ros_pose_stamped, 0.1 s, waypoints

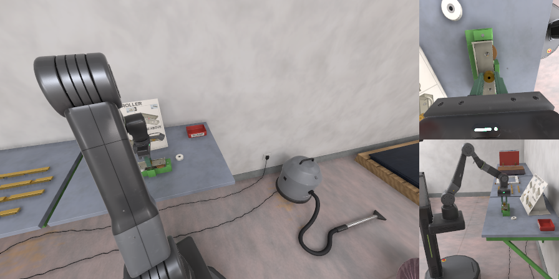R 534 -93 943, 1 0 -100, -96 29 -1, 23. Base. Camera -95 -47 1503, 67 -43 -60, -54 -84 0
pose: {position: {x: 0.5340, y: -0.0927, z: 0.9425}, orientation: {x: -0.594, y: 0.804, z: -0.002, w: 0.002}}
gripper: {position: 0.0231}
base: {forward: 0.0000, left: 0.0000, turn_left: 0.000}

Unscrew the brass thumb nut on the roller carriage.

pose: {position: {x: 0.5333, y: -0.0932, z: 0.9414}, orientation: {x: -0.869, y: 0.495, z: 0.002, w: 0.000}}
gripper: {position: 0.0002}
base: {forward: 0.0003, left: -0.0009, turn_left: 0.000}
